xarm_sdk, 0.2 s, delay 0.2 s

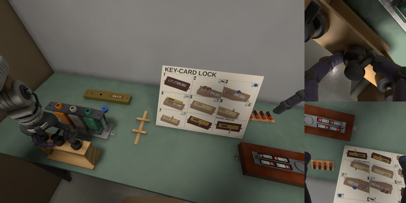R 310 -356 374, 0 0 -100, 0 100 0, 126, tips 0 -74 146, 0 74 147. L 308 359 150, 0 0 -100, 58 -82 0, 30, tips 0 23 147, 0 -23 147. Base. Head 3 49. Camera 94 4 633, 66 3 -75, 5 -100 0
right.set_servo_cartesian([309.7, -356.4, 374.3, 180.0, -0.1, 179.9])
right.set_gripper_position(850)
right.move_thumb(0.0, -74.4, 146.1)
right.move_index(0.0, 73.6, 146.7)
left.set_servo_cartesian([307.5, 359.3, 149.7, -180.0, 0.2, 35.4])
left.set_gripper_position(199)
left.move_thumb(0.0, 22.8, 146.6)
left.move_index(0.0, -23.4, 147.0)
base.move(0.0, 0.0, 0.0)
head.move(2.9, 48.8)

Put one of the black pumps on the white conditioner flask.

right.set_servo_cartesian([309.7, -356.2, 374.4, 179.9, -0.1, 179.9])
left.set_servo_cartesian([307.7, 359.5, 157.1, -180.0, 0.2, 35.4])
left.set_gripper_position(77)
left.move_thumb(0.0, -0.4, 136.9)
left.move_index(0.0, 10.0, 132.4)
base.move(0.0, -0.1, 0.0)
